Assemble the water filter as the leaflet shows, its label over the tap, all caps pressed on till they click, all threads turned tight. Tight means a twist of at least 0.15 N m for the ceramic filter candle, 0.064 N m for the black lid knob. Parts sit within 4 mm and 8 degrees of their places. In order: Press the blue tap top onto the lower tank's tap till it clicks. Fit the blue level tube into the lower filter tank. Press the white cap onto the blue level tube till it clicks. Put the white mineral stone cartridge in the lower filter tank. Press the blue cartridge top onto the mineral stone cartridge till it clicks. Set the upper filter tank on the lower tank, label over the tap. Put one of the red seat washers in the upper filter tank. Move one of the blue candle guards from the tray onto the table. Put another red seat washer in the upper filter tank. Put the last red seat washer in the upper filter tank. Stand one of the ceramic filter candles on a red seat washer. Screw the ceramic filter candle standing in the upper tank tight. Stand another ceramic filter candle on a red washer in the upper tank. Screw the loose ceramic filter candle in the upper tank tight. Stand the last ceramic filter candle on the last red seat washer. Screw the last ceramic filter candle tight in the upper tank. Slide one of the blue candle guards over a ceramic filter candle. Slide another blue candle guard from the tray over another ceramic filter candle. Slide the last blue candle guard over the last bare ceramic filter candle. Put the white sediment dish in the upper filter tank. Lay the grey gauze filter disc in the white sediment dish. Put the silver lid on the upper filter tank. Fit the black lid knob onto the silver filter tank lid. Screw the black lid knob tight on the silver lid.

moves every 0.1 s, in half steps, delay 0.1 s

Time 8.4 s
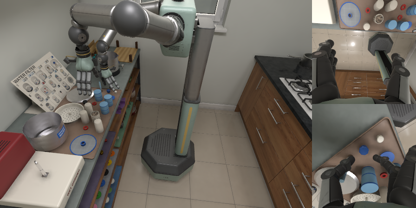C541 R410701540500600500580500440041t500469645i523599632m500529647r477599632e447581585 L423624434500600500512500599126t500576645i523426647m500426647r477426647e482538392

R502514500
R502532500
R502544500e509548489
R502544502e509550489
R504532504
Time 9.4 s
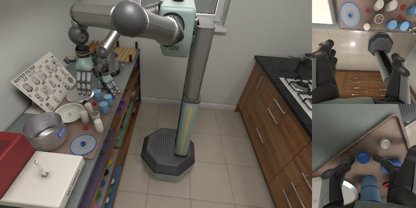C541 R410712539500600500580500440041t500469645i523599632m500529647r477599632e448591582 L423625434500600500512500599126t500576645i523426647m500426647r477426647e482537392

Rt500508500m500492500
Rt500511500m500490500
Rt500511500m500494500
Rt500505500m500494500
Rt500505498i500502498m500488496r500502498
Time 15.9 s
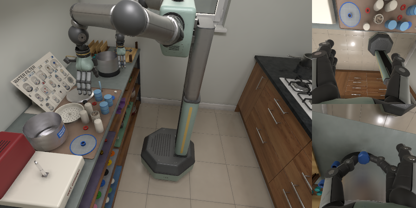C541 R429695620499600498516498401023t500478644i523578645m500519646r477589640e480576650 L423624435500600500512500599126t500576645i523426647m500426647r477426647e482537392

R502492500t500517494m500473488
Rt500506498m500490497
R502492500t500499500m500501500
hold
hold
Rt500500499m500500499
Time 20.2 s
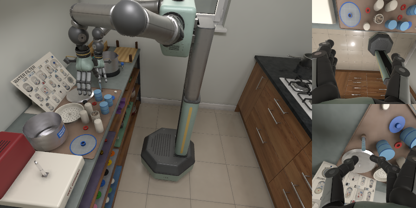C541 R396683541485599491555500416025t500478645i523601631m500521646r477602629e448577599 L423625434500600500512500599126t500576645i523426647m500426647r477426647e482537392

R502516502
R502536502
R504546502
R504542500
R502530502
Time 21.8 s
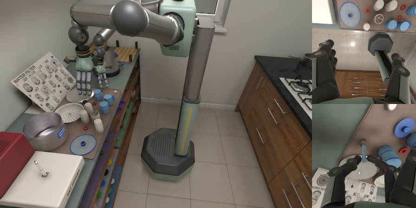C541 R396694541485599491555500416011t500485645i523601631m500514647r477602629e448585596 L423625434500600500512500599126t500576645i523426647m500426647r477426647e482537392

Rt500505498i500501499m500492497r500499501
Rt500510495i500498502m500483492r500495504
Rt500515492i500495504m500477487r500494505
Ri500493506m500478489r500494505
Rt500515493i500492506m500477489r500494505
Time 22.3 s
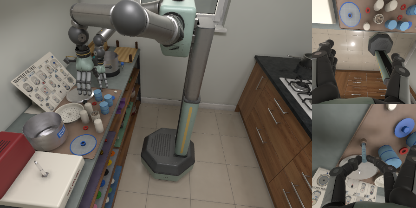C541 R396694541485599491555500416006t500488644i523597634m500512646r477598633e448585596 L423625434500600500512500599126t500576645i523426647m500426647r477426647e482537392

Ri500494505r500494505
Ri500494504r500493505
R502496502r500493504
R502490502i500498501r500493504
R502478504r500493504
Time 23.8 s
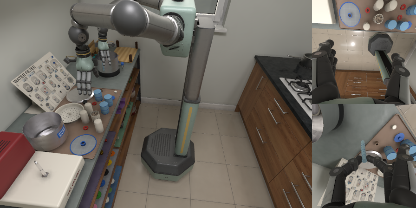C541 R401660570486598489561500421006t500488644i523584643m500512646r477578645e458562625 L423624435500600500512500599126t500576645i523426647m500426647r477426647e482537392

R519422599500492500500e554456559
R519422601500492498500
R520432597502492498500
R521442599502494500500
R519458599500494500500
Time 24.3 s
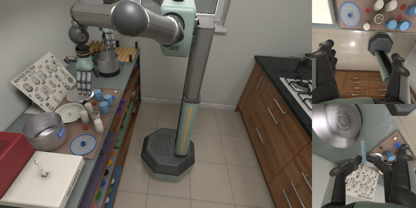C541 R406640597487598488567500426006t500488644i523584643m500512646r477577645e475550643 L423624435500600500512500599126t500576645i523426647m500426647r477426647e482537392

R519478599500492500500
R519500599502492500500e538500528
R520518597502492500500e534506524
R519534599502492500500
R518548595500494500500
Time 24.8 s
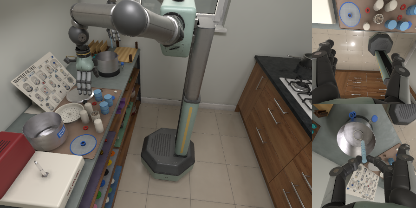C541 R411639624487598487573501431006t500488644i523584643m500512646r477577645e489550653 L423625435500600500512500599126t500576645i523426647m500426647r477426647e482537392

R518558585500494500500
R517564573500494500500
R509568542e498538506
R505564514e490538501
R502538500
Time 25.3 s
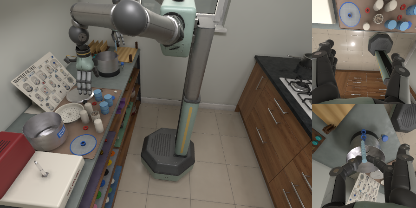C541 R415656643489598486576500435006t500488644i523584643m500512646r477577645e493559658 L423624435500600500512500599126t500576645i523426647m500426647r477426647e482537392

R502510498
hold
R504498498
hold
hold
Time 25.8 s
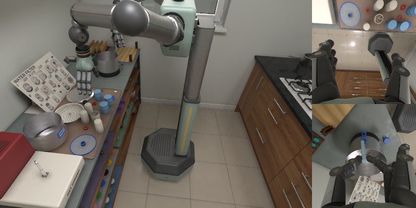C541 R415660643488598487576500435006t500488644i523584643m500512646r477577645e493562658 L423624435500600500512500599126t500576645i523426647m500426647r477426647e482537392

R502498498
R502498496
hold
hold
hold
R500512500498500496500
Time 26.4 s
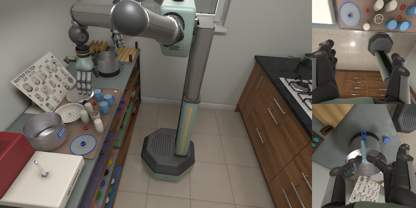C541 R415660642488598487576500435006t500488644i523584643m500512646r477577645e492562658 L423624435500600500512500599126t500576645i523426647m500426647r477426647e482537392

R500526498495500490500
R500530498
R500528500
R504538500
R504548500
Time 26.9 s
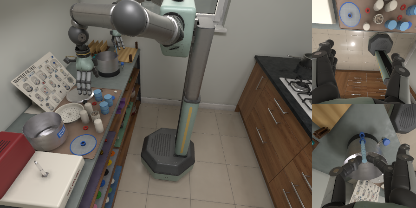C541 R414666642493599485576495435006t500488644i523584643m500512646r477577645e488564655 L423625435500600500512500599126t500576645i523426647m500426647r477426647e482537392

R504554500
R502552500
R500542500
R502532498
R502518498
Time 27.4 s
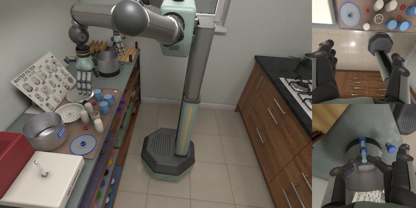C541 R414680642493599485576495435006t500488644i523584643m500512646r477577645e485571654 L423624435500600500512500599126t500576645i523426647m500426647r477426647e482537392

R502508500
hold
R504502498
hold
R502502500
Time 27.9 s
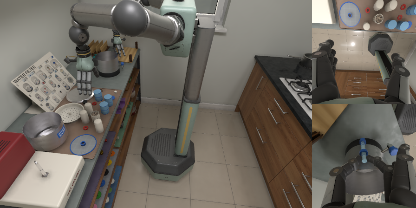C541 R414682642492599485576496435006t500488644i523584643m500512646r477577645e484573653 L423624435500600500512500599126t500576645i523426647m500426647r477426647e482537392

Rt500511496i500504498m500482492
Rt500504499i500501499m500494498
Rt500499500i500499500m500500501
Ri500499501m500501500
Rt500499500i500497502
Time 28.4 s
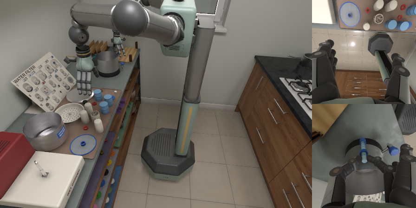C541 R414682642492599485576496435008t500487645i523585643m500513646r477577645e484573653 L423624435500600500512500599126t500576645i523426647m500426647r477426647e482537392

Rt500499500m500500499
R504498500t500496500i500503498m500503500r500505498
Rt500493500i500510494m500506500r500511494
Rt500493500r500514492
Rt500496500i500510493m500503500r500516489
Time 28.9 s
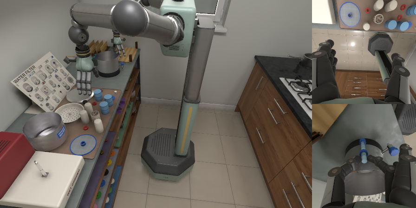C541 R414683642493599485576496435015t500484645i523586642m500516646r477581644e484573653 L423624435500600500512500599126t500576645i523426647m500426647r477426647e482537392

R502496500i500509493r500513491
R502484500i500508494r500510493
R502468500i500507494r500506495
R502446500r500504497e504468504
R504432500i500503497r500503498
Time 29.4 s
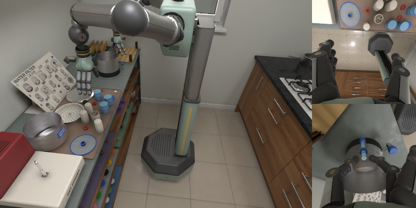C541 R414679642492599485576496435022t500480645i523599632m500519646r477600632e485571654 L423624435500600500512500599126t500576645i523426647m500426647r477426647e482537392

R504440500i500502498
R502460500
R500480500
hold
Rr500502498
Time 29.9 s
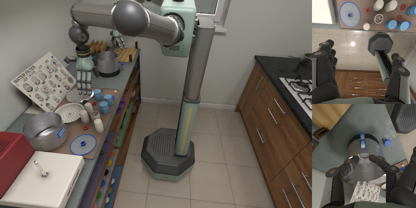C541 R414667642492599485576496435021t500480645i523602629m500519646r477601631e488565655 L423624435500600500512500599126t500576645i523426647m500426647r477426647e482538392

hold
hold
hold
R504498500
R504498500
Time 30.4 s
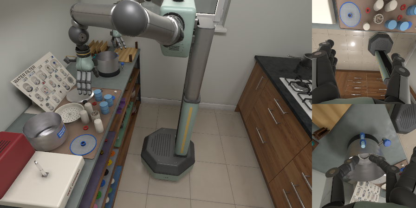C541 R414667642492599485576496435021t500480645i523602629m500519646r477601631e488565655 L423624435500600500512500599126t500576645i523426647m500426647r477426647e482538392

hold
hold
B501503500
B504512501
B509524501
R499496490 B514536501
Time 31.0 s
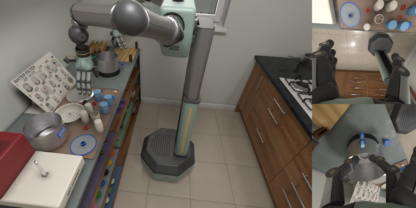C541 R414667641492598484576495435021t500480645i523602629m500519646r477601631e487565653 L423624434500600500512500599126t500576645i523426647m500426647r477426647e482538390

B518545502
B520552503
L500502494500500500500 B521556502
L506496504 B522557502
B521554502
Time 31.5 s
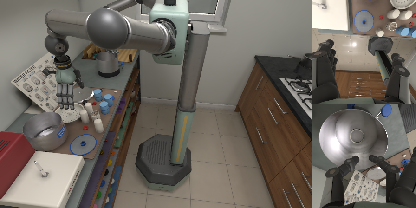C541 R399667614493599485576496435021t500480645i523602629m500519646r477601631e473565629 L410625407500600500511500599126t500576645i523426647m500426647r477426647e470538366

B519549502
B515540502
B512531502
R506500508498500500500 B507520501
hold
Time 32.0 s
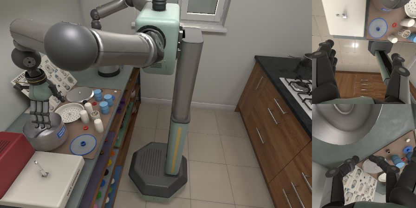C541 R386667589493599485577496436021t500480645i523602629m500519646r477601631e460565605 L398625382500600500511500599126t500576645i523426647m500426647r477426647e458537342

R506500508
hold
hold
hold
hold
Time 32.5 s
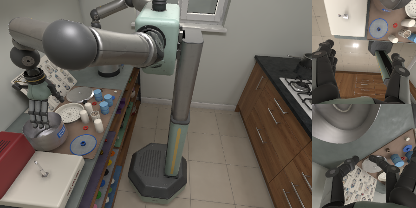C541 R387667590493598484577495436021t500480645i523602629m500519646r477601631e460565603 L399624383500600499511501599126t500576645i523426647m500426647r477426647e458537340

hold
hold
hold
hold
E497501
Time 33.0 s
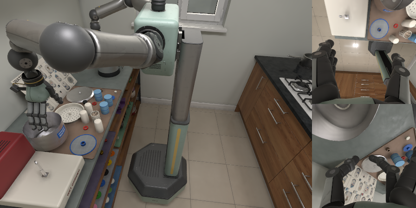C541 R386667588493598484577495436021t500480645i523602629m500519646r477601631e459565603 L398625381500600500510500599126t500576645i523426647m500426647r477426647e458537340

E479505
E449513
E418521
E400525
E403524
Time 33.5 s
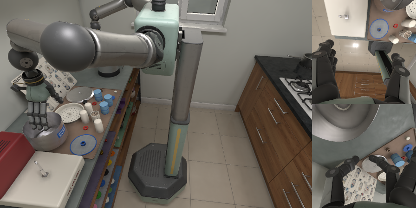C541 R386667589493598484577495436021t500480645i523602629m500519646r477601631e459565603 L398625381500600500511500599126t500576645i523426647m500426647r477426647e458537340

E426518
hold
hold
hold
hold
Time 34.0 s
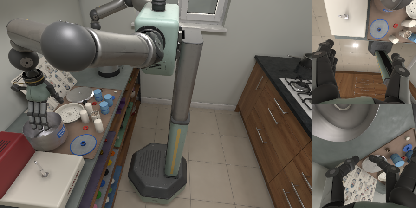C541 R386667589493598484577495436021t500480645i523602629m500519646r477601631e459565603 L398624382500600500511500599126t500576645i523426647m500426647r477426647e458537340

hold
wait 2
R509504492498502501500t500496500m500504500
R516510481499504503500t500495500m500505500
R529522468498506504500
R541532454495510506500
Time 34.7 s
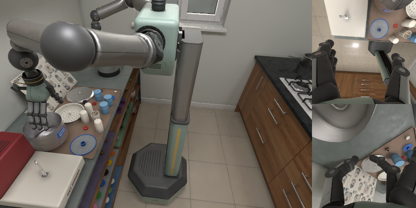C541 R387668587492598484576496435026t500477645i523602629m500521646r477601631e461565604 L398625382500600500511500599126t500576645i523426647m500426647r477426647e458537340

R556544440494514509500
R562550428492516510500
R564552424492516510500
R566554423492516510500
R566554423494516512500
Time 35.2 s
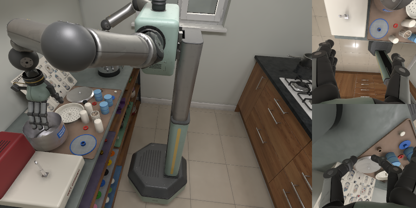C541 R402681569482596480567497426031t500475645i523602629m500524646r477601631e473573610 L398624382500600500510500599126t500576645i523426647m500426647r477426647e458537340

R567556420494516512500e515528504
R565554421492516513500e507530500
R566554423494516512500e508546497
R558546436495514511500e508546497
R549538444496512508500e503544493
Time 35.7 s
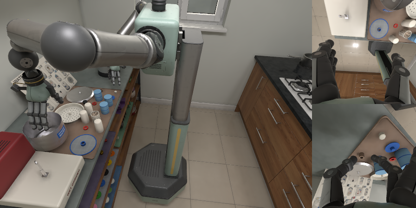C541 R419696548469593479555499416031t500475645i523602629m500524646r477601631e477582611 L398625381500600500510500599126t500576645i523426647m500426647r477426647e458537340

R533526463497508507500e498530494
R521516478498504504500
R510506490
hold
hold
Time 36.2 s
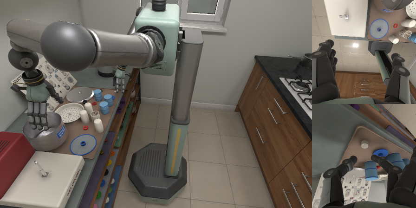C541 R426703539463591480549500413031t500475645i523602629m500524646r477601631e477589610 L398625381500600500511500599126t500576645i523426647m500426647r477426647e457537340

hold
hold
R500500500
hold
R500500500
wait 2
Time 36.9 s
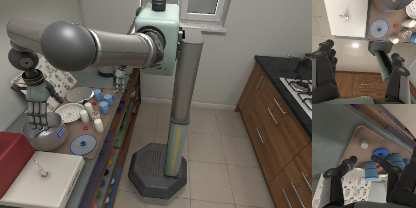C541 R426703539463591479549500413031t500475645i523602629m500524646r477601631e477590610 L398625381500600500511500599126t500576645i523426647m500426647r477426647e457537340

hold
R502518496
R503536493499500503500
R504542495
R505540497
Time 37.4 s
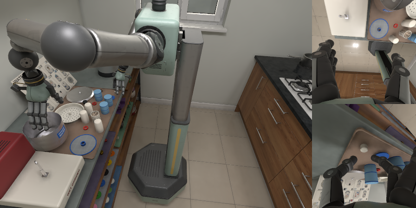C541 R426708538463590479549500413031t500475645i523602629m500524646r477601631e476592609 L398625381500600500510500599126t500576645i523426647m500426647r477426647e458537340

R503530498
R502518499
hold
hold
hold
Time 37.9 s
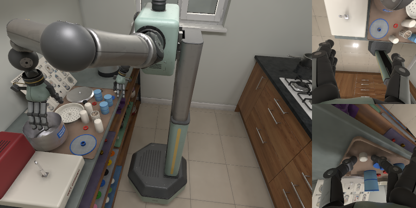C541 R426714538462590479549500413031t500475645i523602629m500524646r477601631e473596606 L398624381500600500511500599126t500576645i523426647m500426647r477426647e458537340

Rt500503500m500497500r500502498
Rt500506500m500493500
Rt500510500m500490500
Rt500501500m500497500r500502498
Rt500508498i500497503m500488496r500500499
Rt500503499i500500501m500495498r500502498
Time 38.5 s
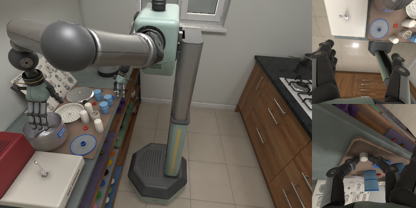C541 R426714538462590479549500413019t500481645i523602629m500517647r477600631e473596606 L398625381500600500510500599126t500576645i523426647m500426647r477426647e458537340

Rt500511496i500496503m500484494r500500499
Rt500518493i500495504m500475488r500499501
Rt500520491i500493506m500471485r500496503
Rt500520491i500495504r500495504
Ri500496503r500494504
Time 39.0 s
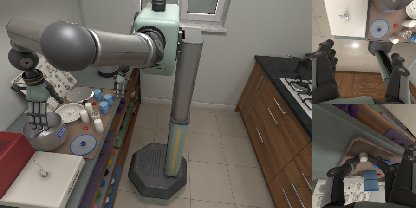C541 R426714538462590479549500413014t500483644i523594637m500514645r477595636e473596606 L398625381500600500511500599126t500576645i523426647m500426647r477426647e458537340

Rr500494504
Ri500497502
R503492501r500495503
R503480501
R501458502i500499501r500495503
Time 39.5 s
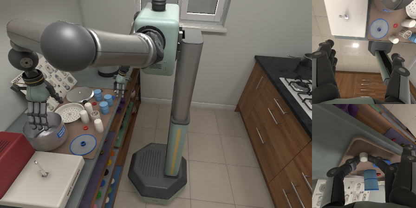C541 R426713538462590479549500413013t500483644i523589640m500514645r477588641e474596607 L398625381500600500511500599126t500576645i523426647m500426647r477426647e458537340

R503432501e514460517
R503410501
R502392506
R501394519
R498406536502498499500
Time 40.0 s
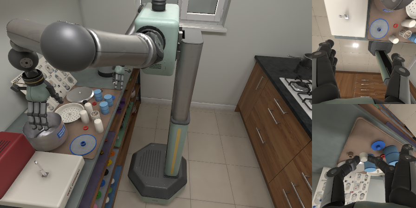C541 R426690539462590479549500413013t500483644i523588641m500514645r477584643e481585612 L398625381500600500511500599126t500576645i523426647m500426647r477426647e458537340

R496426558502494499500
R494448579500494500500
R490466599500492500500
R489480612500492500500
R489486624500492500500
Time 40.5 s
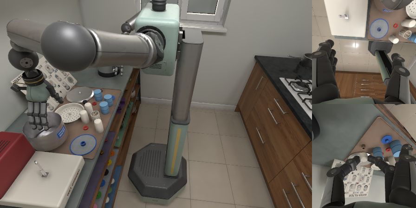C541 R424675559463590477554501416013t500483644i523587641m500514645r477584643e501576616 L398624381500600500510500599126t500576645i523426647m500426647r477426647e457537340

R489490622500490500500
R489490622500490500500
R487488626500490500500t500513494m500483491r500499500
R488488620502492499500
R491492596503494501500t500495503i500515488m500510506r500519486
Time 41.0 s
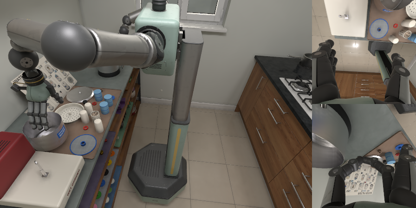C541 R421672593466590473561500421000t500490641i523587641m500502641r477583643e513574616 L398624382500600500510500599126t500576645i523426647m500426647r477426647e457537340

R497496546t500498502m500503503r500519487
Rt500494503m500509505r500517488
R502498496500500500500t500497502i500505496
Rt500499501
Ri500504496
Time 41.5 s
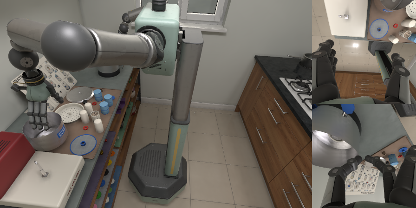C541 R420671603466590473563500422007t500486644i523598633m500511646r477602629e512573616 L398624382500600500511500599126t500576645i523426647m500426647r477426647e457537340

hold
Rt500500501i500503497m500501500
R502478499t500496500i500504496m500504500
R502446496t500492500i500504496m500508500
R493436468t500490500m500511500
